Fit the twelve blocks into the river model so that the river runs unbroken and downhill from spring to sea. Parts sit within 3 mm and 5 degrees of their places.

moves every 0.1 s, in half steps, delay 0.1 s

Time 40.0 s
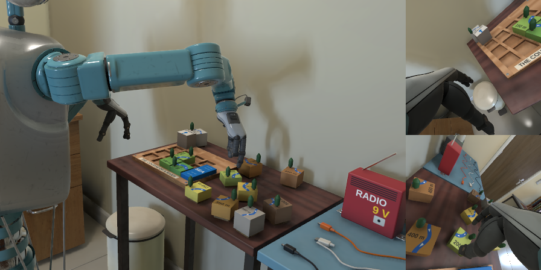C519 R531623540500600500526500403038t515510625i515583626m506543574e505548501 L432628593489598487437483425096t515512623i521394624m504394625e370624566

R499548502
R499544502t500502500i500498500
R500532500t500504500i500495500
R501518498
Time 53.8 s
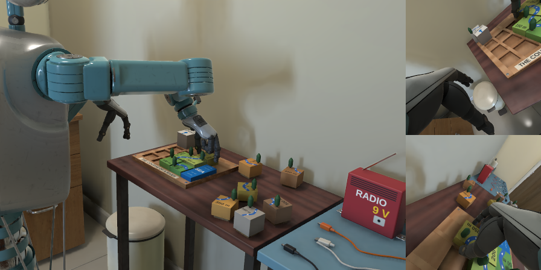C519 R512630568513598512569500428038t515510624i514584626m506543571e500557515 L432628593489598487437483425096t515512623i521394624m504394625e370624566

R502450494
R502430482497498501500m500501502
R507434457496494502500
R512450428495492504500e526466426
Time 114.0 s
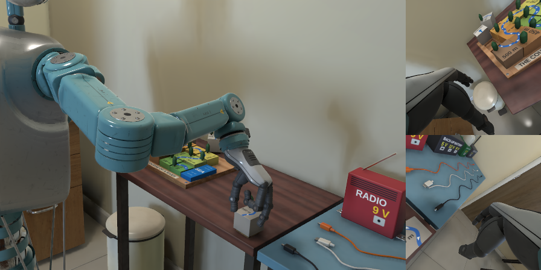C519 R531615450487598488567500426038t515510624i515584626m507544574e472565419 L432628593489598487437483425096t515512623i521394624m504394625e370623566

R504500522502500497500
R511500553507502493500
R514500579511504488500
R516500595513504484500
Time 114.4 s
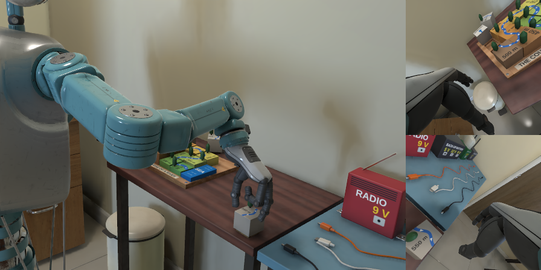C519 R533615460492599493566500425038t515510624i515584626m507544574e478563422 L432628593489598487437483425096t515512623i521394624m504394625e370623566

R515500592513504487500
R512498565511502491500
R507498536506502494500
R503500514
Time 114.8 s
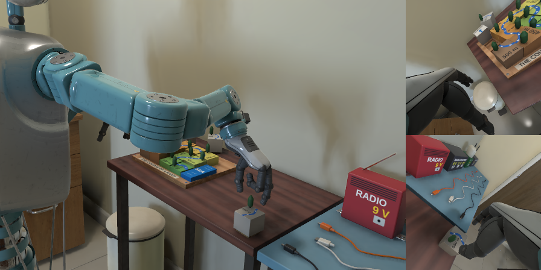C519 R536615474500600500565500424038t515510624i515584626m507544574e486560429 L432628593489598487437483425096t515512623i521394624m504394625e370623566

hold
hold
hold
R498500492499500502500
R496500478498498503500e484514487
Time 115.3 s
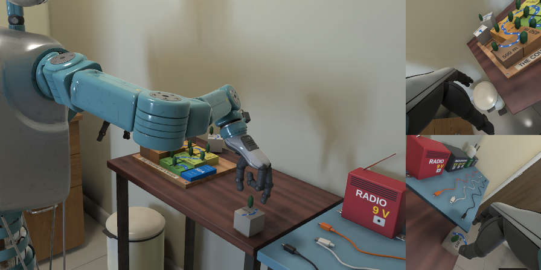C519 R536615475500600500565500424038t515510624i515584626m507544574e486559429 L432628593489598487437483425096t515512623i521394624m504394625e370623566

R489500447493498507500
R486500421489496512500
R484500405487496513500
R485500408487496513500
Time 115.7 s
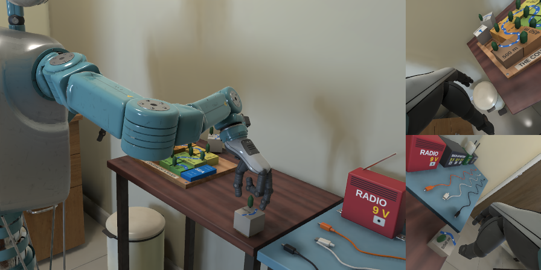C519 R534615462493600494566500425038t515510624i515584626m507544574e478563422 L432628593489598487437483425096t515512623i521394624m504394625e370624566

R487500433491498511500
R493500464494498506500e481510489
R497500486
hold
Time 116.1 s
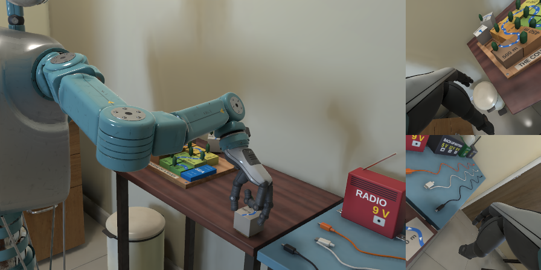C519 R531615450487599488568500426038t515510624i515584626m507544574e472565418 L432628593489598487437483425096t515512623i521394624m504394625e370624566

R500500500
hold
R501500503
R502500508
R504500522504502498500e516488508
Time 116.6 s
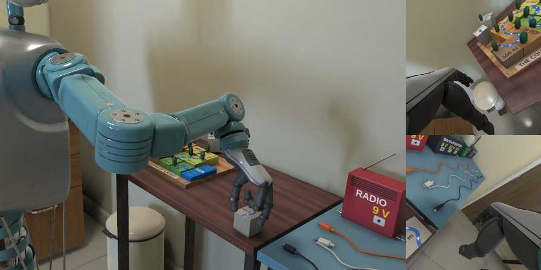C519 R531615450488598488568500426038t515510624i515584626m507544574e473565419 L432628593489598487437483425096t515512623i521394624m504394625e370624566

R511500553507502493500e533478519
R513500581511504488500
R516500595514504486500
R517500590513504487500
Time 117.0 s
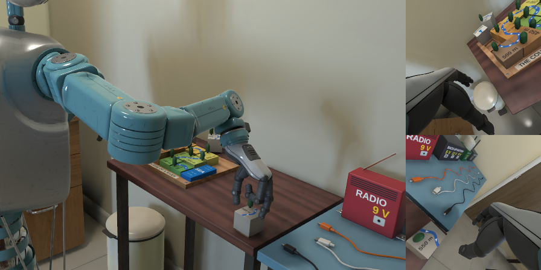C519 R534615463494600494566500425038t515510624i515584626m507544574e481561425 L432628593489599487437483425096t515512623i521394624m504394625e370624566

R512500565509502489500
R506500535
R503500514
hold
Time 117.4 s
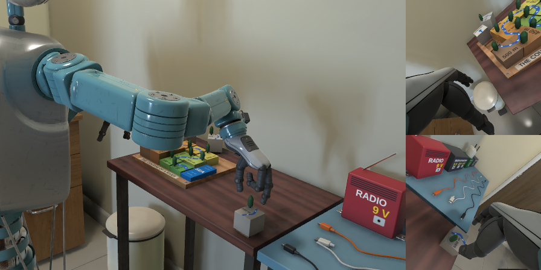C519 R536615475500600499565500424038t515510624i515584626m507544574e487559430 L432628593489598487437483425096t515512623i521394624m504394625e370624566

hold
R498500499501500498500
hold
R500500500
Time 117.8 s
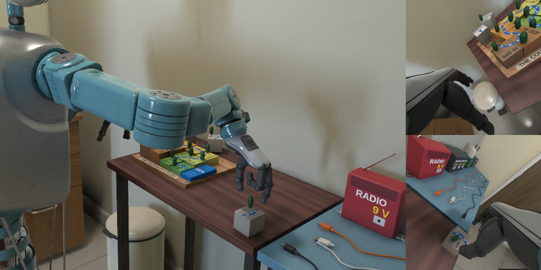C519 R536615475500600500565500424038t515510624i515584626m507544574e486559429 L432628593489598487437483425096t515512623i521394624m504394625e370624566

R501500498
R499500490499500502500
R496500478497500505500
R491500448493498507500
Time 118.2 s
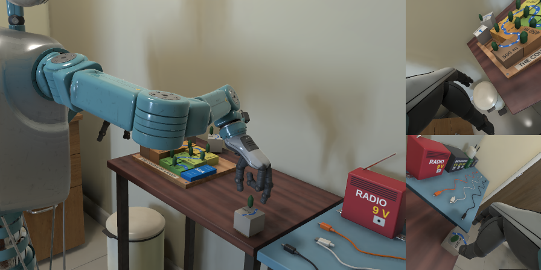C519 R536615473499600499565500424038t515510624i515584626m507544574e485559428 L432628593489598487437483425096t515512623i521394624m504394625e370624566

R486500421489496512500e455520463
R483500407488496514500
R483500410488496514500
R488500435491498511500
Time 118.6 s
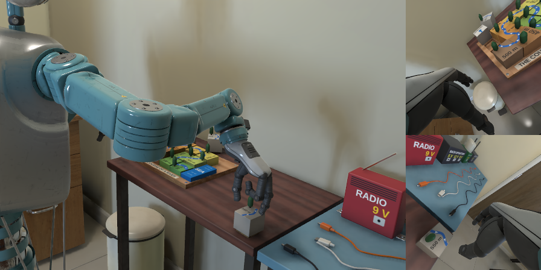C519 R533615457491599492567500426038t515510624i515584626m507544574e475563420 L432628593489598487437483425096t515512623i521394624m504394625e370624566

R493500464494498506500
R497500486
R501500496
hold
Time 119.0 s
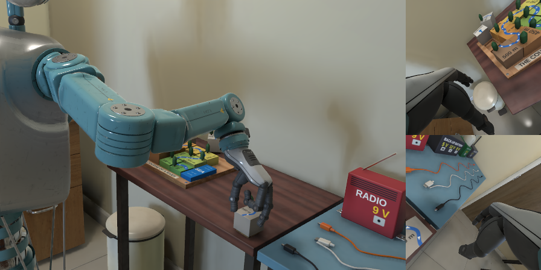C519 R531615450487599488568500427038t515510624i515584626m507544574e472563418 L432628593489598487437483425096t515512623i521394624m504394625e370624566

hold
R501500510
R503500524502502497500
R511500553507502493500
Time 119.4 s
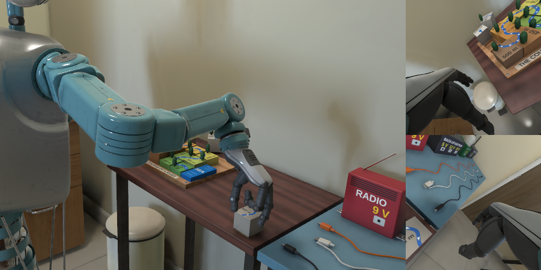C519 R531615451488599489568500426038t515510624i515584626m507544574e474562419 L432628593489598487437483425096t515512623i521394624m504394625e370624566

R514500579511504488500
R516500595513504484500
R515500592513504487500
R512500565511504491500
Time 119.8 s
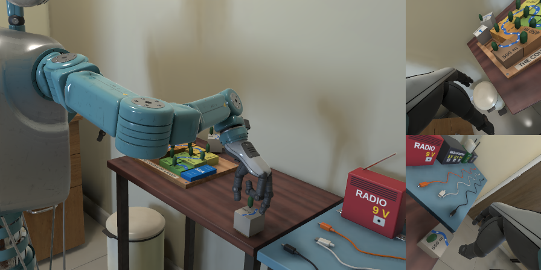C519 R535615468497600496566499425038t515510624i515584626m507544574e484559427 L432628593489598487437483425096t515512623i521394624m504394625e370624566

R506500535
R501500513
R501500503
hold
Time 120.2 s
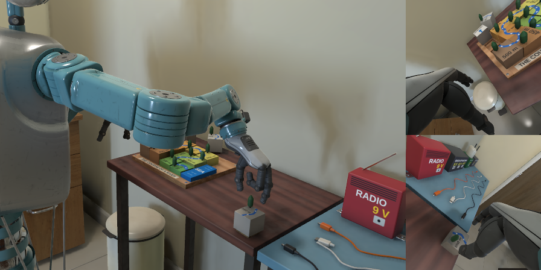C519 R536615475499600500565500424038t515510624i515584626m507544574e487559430 L432628593489598487437483425096t515512623i521394624m504394625e370624566

hold
R500504500501500498500
R500510500
R500526500
R500540500
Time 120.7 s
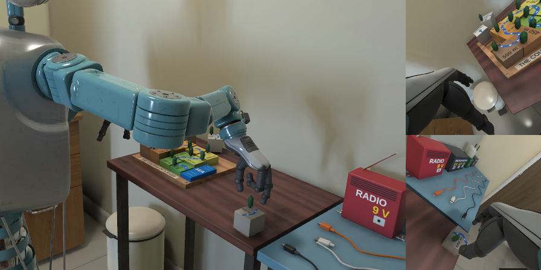C519 R536617475500600500564500424038t515510624i515584626m507544574e487559430 L432628593489598487437483425096t515512623i521394624m504394625e370624566

R500546500
R500544500t500502500i500498500
R500532500t500504500i500495500
R500518500t500504500
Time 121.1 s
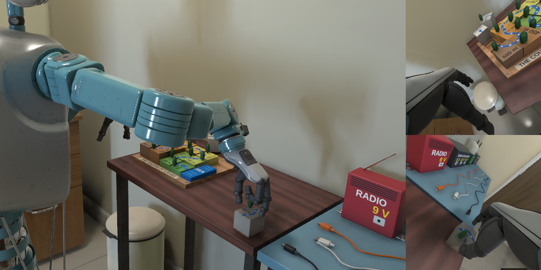C519 R536626475500600500565500424037t515511624i515583626m507544574e488558431 L432628593489598487437483425096t515512623i521394624m504394625e370624566

Rt500504500i500495500
Rt500504500i500495500
Rt500501500i501497500
Rt500507499i501492499m500500498
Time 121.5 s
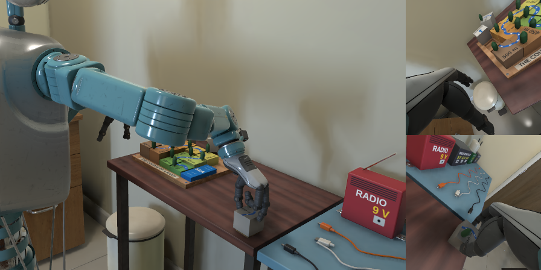C519 R536628475500600500565500424032t515514624i515578626m507544574e488558432 L432628593489598487437483425096t515512623i521394624m504394625e370624566

Rt501514498i502487498m500500497
Rt501516498i501485497m500500497
Rt501517498i501483497m500500497
R498490506m500500497
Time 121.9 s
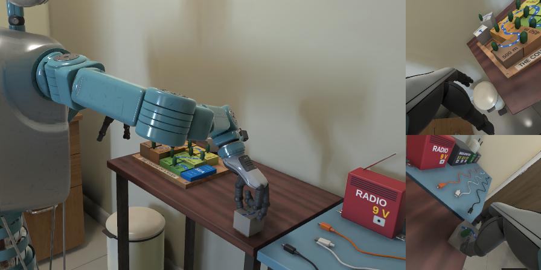C519 R536628475500600500565500424030t515515624i515577625m507544571e488558432 L432628593489598487437483425096t515512623i521394624m504394625e370624566

R493478514m500500497
R480450537t501517497m500500497
R466424562
R454408587500498500500m500500497
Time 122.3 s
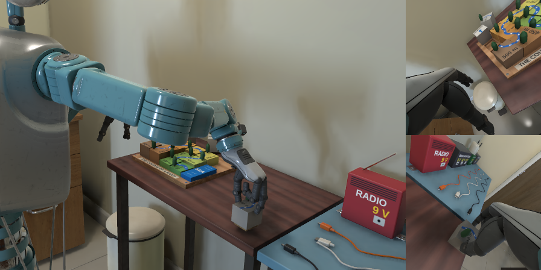C519 R533620480500600500565500424030t515515624i515577625m507544567e491557434 L432628592489598487437483425096t515512623i521394624m504394625e370624566

R446406603
R440422611m500500497e555450594 Le499500502
R438444615e552432609
R439466613e543432623
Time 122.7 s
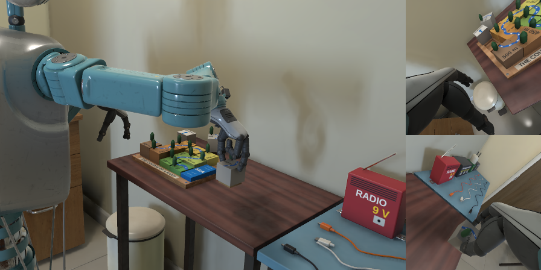C519 R522603502501600501566500424030t515515624i515577625m507544564e501547452 L432628593489598487437483425096t515512623i521394624m504394625e370623566

R437490612499498502500m500501499e532444629
R439500613e515444635 Le498502499
R438500615e500444640
R438498615e487452638
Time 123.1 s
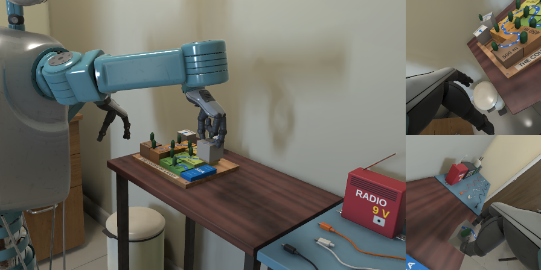C519 R509600526501600500566499425030t515515624i515577625m507545563e505535481 L432628593489598487437483425096t515512623i521394624m504394625e370623566

R439498613e472458635
R440498611502498501500e461462628
R439500613e447468626
R439500613e439478620
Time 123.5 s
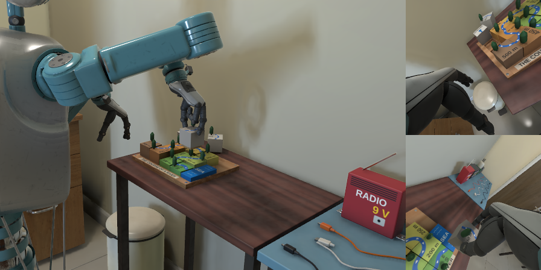C519 R496600550501600500566499425030t515515624i515577625m507545563e497527509 L433628593489599487437483425096t515512623i521394624m504394625e370624567

R439500613500498500500e439500609
R440498611e438514600
R442502608502498501500e433524593
R448510595502498501500e434526581
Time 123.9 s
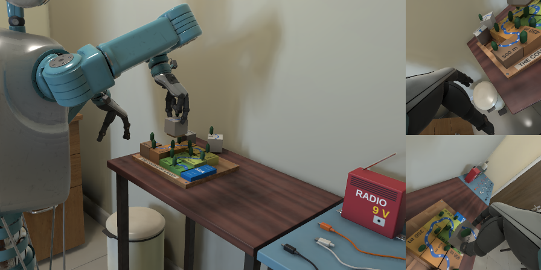C519 R484600574500600499567499426030t515515624i515577625m507545563e483529531 L433628593489598487437483425096t515512623i521394624m504394625e370624567

R456528577
R474548550
R488560526
R497550508
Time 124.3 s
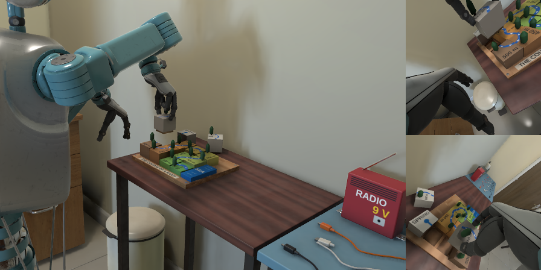C519 R476608588500600499567500426030t515515624i515577625m507545563e475538542 L432628593489599487437483425096t515512623i521394624m504394625e370624567

R499530502
R500512500
hold
hold
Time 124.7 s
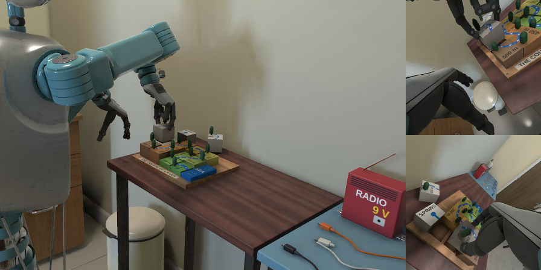C519 R475613589500600500568500426030t515515624i515577625m507545563e475540543 L432628593489598487437483425096t515512623i521394624m504394625e370624567

R503506499
R503514499500498500500
R501526498
R500532500
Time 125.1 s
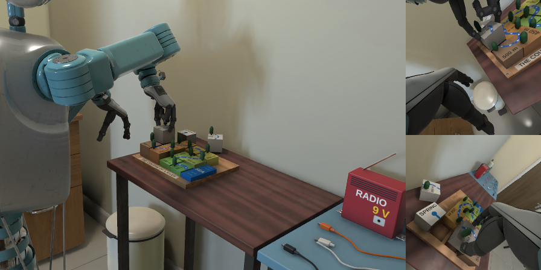C519 R476616589500600500568500427030t515515624i515577625m507545563e475542543 L432628593489598487437483425096t515512623i521394624m504394625e370624567

R500532500
R500528500
R499522497
R499516497
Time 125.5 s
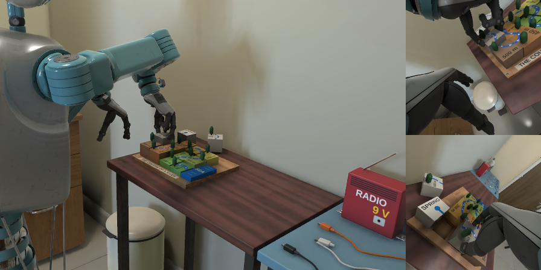C519 R476622589500600500568500427030t515515624i515577625m507545563e475546544 L432628593489598487437483425096t515512623i521394624m504394625e370624567

R499512497
R501512498
R501510498e496500502
R500508500
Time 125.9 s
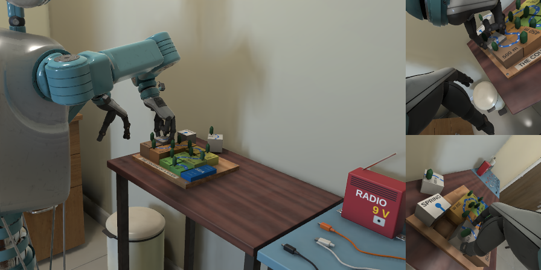C519 R476625588500600500568500427030t515515624i515577625m507545563e475547544 L432628593489598487437483425096t515512623i521394624m504394625e370624567

hold
R500502500
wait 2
Rt500508499i501492499
R500500500t499500500i500499500
Rt500499500i500501500
Rt500499500i500502500
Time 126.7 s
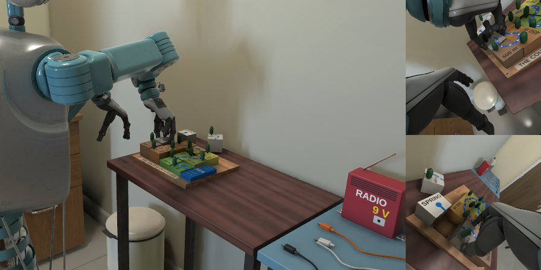C519 R476625588500600500568500427033t515513624i514577625m507545563e474547544 L432628593489598487437483425096t515512623i521394624m504394625e370624566

Rt500499500i500503500
Rt500498500i500503500
Rt500496500i500506500m500499504
Rt500498500m500498507
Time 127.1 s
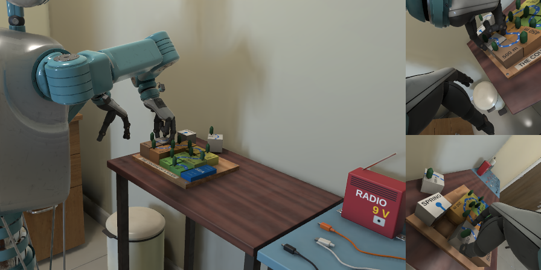C519 R476625588500600500568500427036t515512624i514580625m507545563e474547544 L432628593489598487437483425096t515512623i521394624m504394625e370624566

R500498500i501504500m500498507
R500488500i501500500m500500506
R500474500m499501505
R503450499
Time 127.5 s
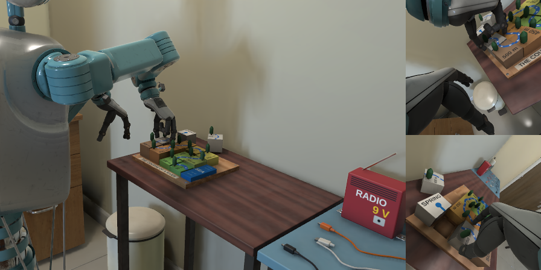C519 R476624588500600500568500427039t515510624i515584625m507543571e475545544 L432628593489598487437483425096t515512623i521394624m504394625e370624566

R508432503501496498500
R528440512504486498500m500500501
R553464521505472496500
R583484534506458494500
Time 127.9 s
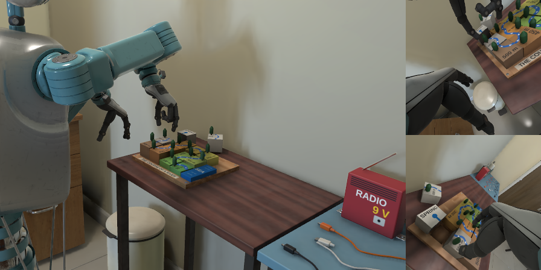C519 R480612590501600502573500432039t515510624i515584625m506543574e477539541 L432628593489599487437483425096t515512623i521394624m504394625e370624566

R606496542509446494500e536502471
R622500548513440494500e554522459
R625502547514438493500
R611506543513444494500
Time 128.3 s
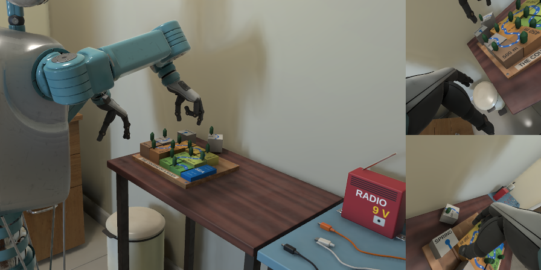C519 R502611599502600509594501465039t515510624i515584625m506543574e486541533 L432628593489598487437483425096t515512623i521394624m504394625e370624566

R591508537512454496500
R559516523508468498500
R531522511506484499500
R513518506503494499500
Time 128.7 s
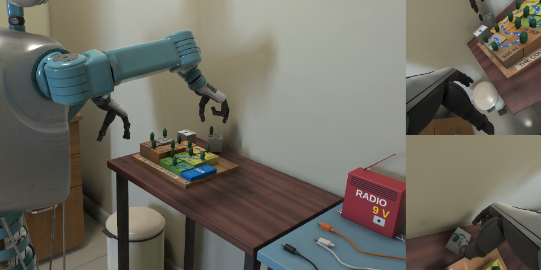C519 R519613605501599516600500494039t515510624i515584625m506543574e491545529 L432628593489598487437483425096t515512623i521394624m504394625e370624566

hold
hold
hold
R498504499
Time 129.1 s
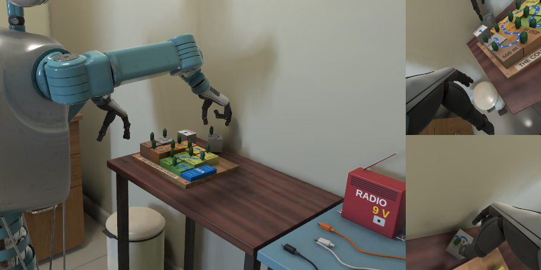C519 R520615606501599517600500495039t515510624i515584625m506543574e491546529 L432628593489598487437483425096t515512623i521394624m504394625e370624566

R500512500
R500526500501498498500
R499540502
R498546499
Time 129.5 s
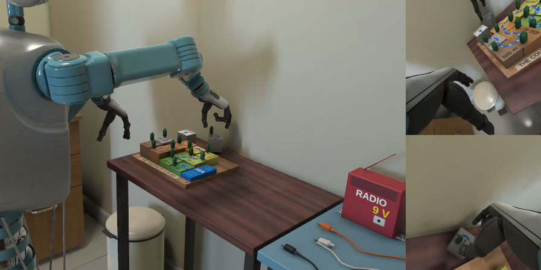C519 R520620606501598517600500496039t515510624i515584625m506543574e491549529 L432628593489598487437483425096t515512623i521394624m504394625e370624566

R500546500t500502500i500497500e494522508
R500532500t500504500i500495500
R500518500t500504500i500495500
Rt500504500i500495500
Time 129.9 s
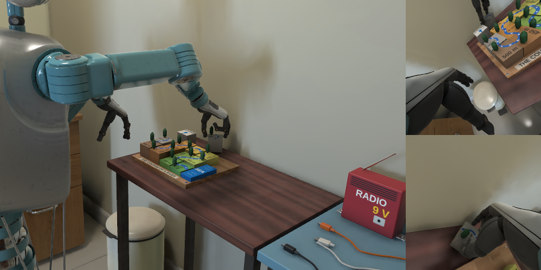C519 R520627606501598517600499496034t515513624i515580625m506543574e490552530 L432628593489598487437483425096t515512623i521394624m504394625e370624566

Rt500504500i500495500
Rt501500500i500499500
Rt501506499i501494499m500500499
Rt501512498i501488498m500500497
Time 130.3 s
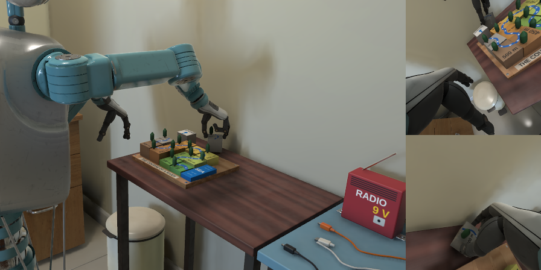C519 R520627606501598517600499496031t515514624i516577625m506543574e490553530 L432628593489598487437483425096t515512623i521394624m504394625e370624566

Rt500516498i501485498
R500498500m500500497
R500492500t501517498i502484498m500500497
R497478501502502501500m500500497
R489450498502508501500m500500497
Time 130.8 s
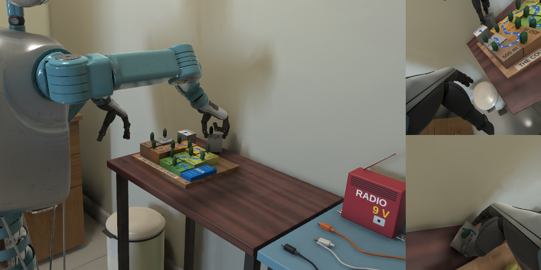C519 R520626606501598517600500496030t515515624i516577625m506544570e490552530 L432628593489598487437483425096t515512623i521394624m504394625e370624566

R477424494500516500500
R455410489500530500500i501483497m500500497e484444509
R431410485499544502500e469440521
R414428481497554501500m501500497
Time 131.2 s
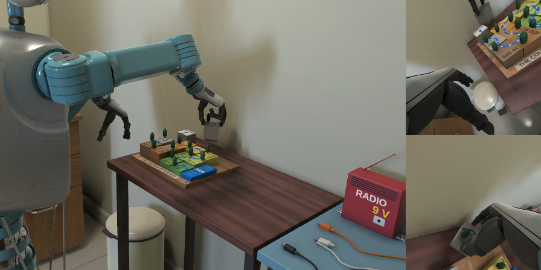C519 R513610604504598518598500479030t515515624i516577626m506544566e488541531 L433628593489598487437483425096t515512623i521394624m504394625e370623566

R406452478497560501500
R406478478497560501500
R412502480499556502500m500501499
R431530485499546502500
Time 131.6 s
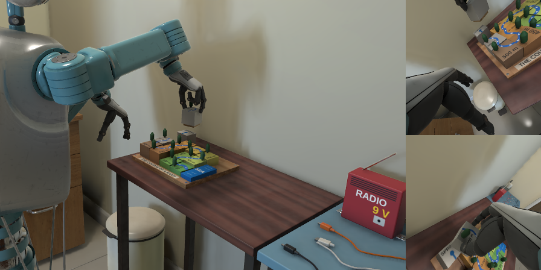C519 R494601600510598514581500442030t515515624i516577626m507544564e479539539 L432628593489598487437483425096t515512623i521394624m504394625e370624566

R453546491500532500500
R476544493498516499500
R491530496499506502500
R498514499
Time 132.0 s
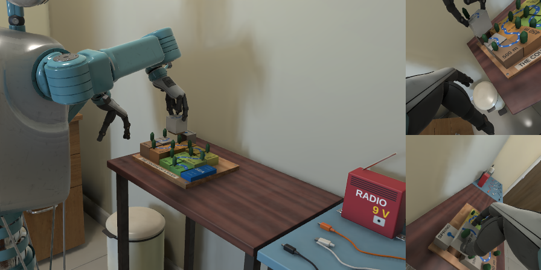C519 R486609598513598512568500427030t515515624i516577626m507544563e475545543 L432628593489598487437483425096t515512623i521394624m504394625e370624566

hold
hold
hold
R500500500498500499500
R501502503497500498500
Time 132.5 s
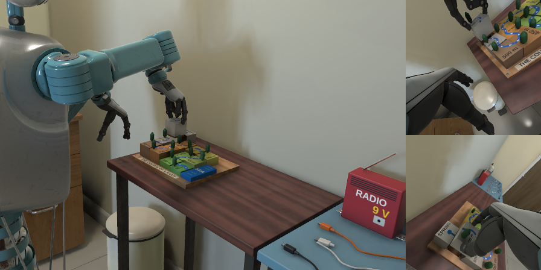C519 R485610598512599512568500426030t515515624i516577626m507544563e475546543 L432628593489598487437483425096t515512623i521394624m504394625e370624566

R501506503496500499500
R500508500
R501510498
R500512500
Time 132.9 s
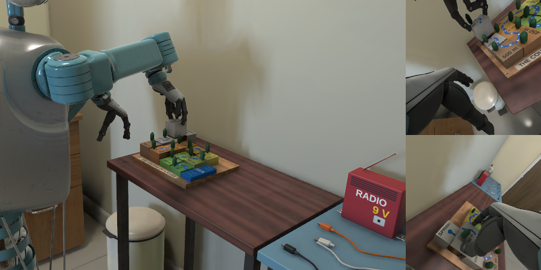C519 R485612598513599510568498427030t515515624i516577626m507544563e474547544 L432628593489598487437483425096t515512623i521394624m504394625e370624566

R500512500
R500512500
R500510500
R500510500
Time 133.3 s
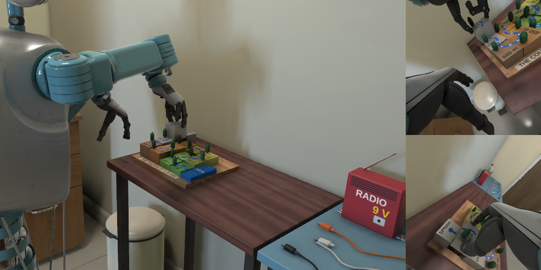C519 R486615598513599509568498426030t515515624i516577626m507544563e474549545 L432628593489598487437483425096t515512623i521394624m504394625e370624566

R500510500
R500512500
R500512500
R500512500
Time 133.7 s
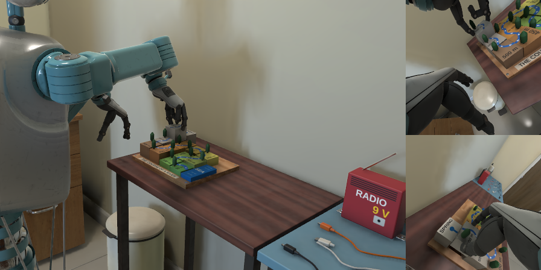C519 R486617598513599510568498426030t515515624i516577626m507544563e474550545 L432628593489598487437483425096t515512623i521394624m504394625e370624566

R500510500
R500510500
R500510500
R500512500
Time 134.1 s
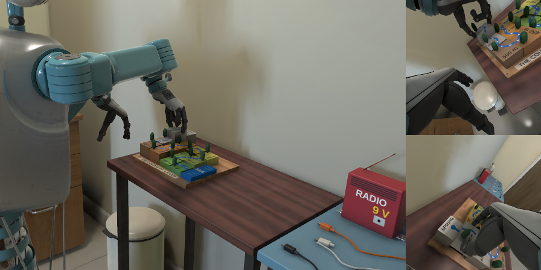C519 R486619598513599510568498426030t515515624i516577626m507544563e474552545 L432628593489598487437483425096t515512623i521394624m504394625e370624566

R498512499
R498512499
R501510498
R503510499
